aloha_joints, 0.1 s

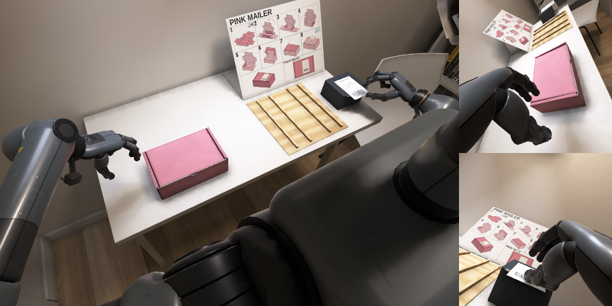R joints -35 76 -10 86 40 52 41, 433 -555 895, 72 36 -60, 64 -1 77, 24, tips 17 27 124, 25 67 125, 6 67 125, -13 40 67. L joints 12 77 -13 113 104 -63 -44, 504 297 939, 2 -4 -100, -39 92 -4, 60, tips 17 -8 124, 27 -85 125, 6 -85 125, -13 -40 67. Torso joints 660. Base. Camera 42 225 1501, 52 -28 -81, -48 -88 0
[0.211, 1.352, -0.234, 1.978, 1.821, -1.092, -0.766, 0.63, 0.017, -0.008, 0.124, 0.027, -0.085, 0.125, 0.006, -0.085, 0.125, -0.013, -0.040, 0.067, -0.619, 1.320, -0.181, 1.500, 0.705, 0.903, 0.723, 0.25, 0.017, 0.027, 0.124, 0.025, 0.067, 0.125, 0.006, 0.067, 0.125, -0.013, 0.040, 0.067, 0.660, 0.000, 0.000, 0.000]

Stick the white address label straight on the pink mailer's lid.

[0.216, 1.351, -0.240, 1.978, 1.814, -1.092, -0.761, 0.63, 0.017, -0.008, 0.123, 0.027, -0.085, 0.125, 0.006, -0.085, 0.125, -0.013, -0.040, 0.066, -0.501, 1.273, -0.328, 1.341, 0.631, 1.112, 0.800, 0.25, 0.016, 0.026, 0.124, 0.025, 0.067, 0.125, 0.006, 0.067, 0.125, -0.013, 0.040, 0.067, 0.659, 0.000, 0.000, 0.000]
